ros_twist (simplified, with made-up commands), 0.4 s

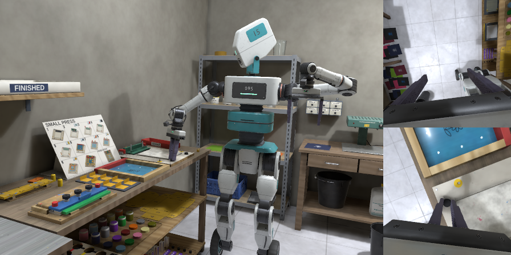R 411 -365 817, 13 -8 -99, -52 -85 0, 23. L 378 332 1079, 0 0 -100, 0 -100 0, 128. Base. Camera 2020 398 1275, -92 -37 -15, -38 93 3

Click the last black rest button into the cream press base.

right_twist: {linear: {x: -0.001, y: 0.002, z: 0.027}, angular: {x: 0.00, y: 0.00, z: 0.00}}
right_gripper: {position: 0.000}
left_twist: {linear: {x: 0.000, y: 0.000, z: 0.000}, angular: {x: 0.00, y: 0.00, z: 0.00}}
left_gripper: {position: 0.128}
cmd_vel: {linear: {x: 0.000, y: 0.000}, angular: {z: 0.000}}
